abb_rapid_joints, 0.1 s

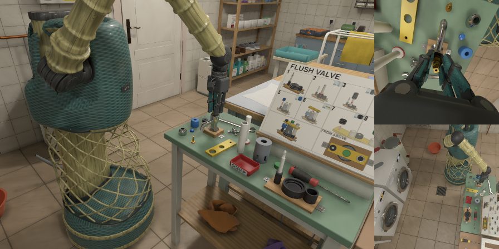R joints 142 2 38 112 145 44 173, 617 71 123, 0 0 -100, -91 42 0, 22. Torso joints 515. Camera 880 -894 587, -33 81 -48, 92 40 3
MoveAbsJ [142.4,2.5,38.3,111.7,144.5,44.0,173.0], vmax, fine, tool0;
g_MoveTo 22.3;
Set_torso [515.3];

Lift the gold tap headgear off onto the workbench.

MoveAbsJ [142.3,2.5,38.3,111.6,144.5,44.0,173.0], vmax, fine, tool0;
g_MoveTo 0.3;
